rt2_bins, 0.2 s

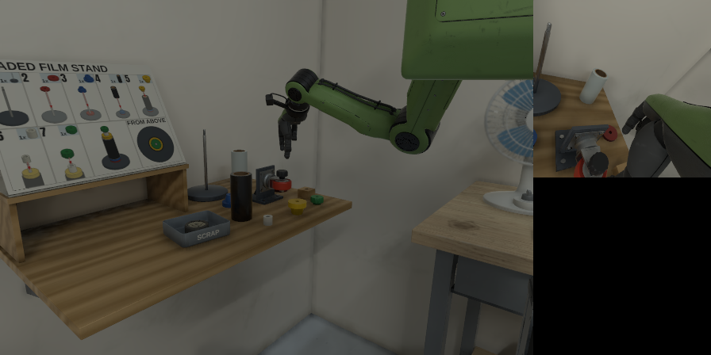R 527 -425 1068, 8 -6 -99, 60 -80 10, 44, tips 15 6 124, 15 87 125, 6 43 74, -10 40 66. Base. Camera 36 536 1257, 48 -84 -25, -87 -50 0

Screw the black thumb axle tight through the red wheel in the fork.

0 124 131 138 106 146 168 139 128 128 128 128 128 128 128 128 128 128 128 128 128 128 128
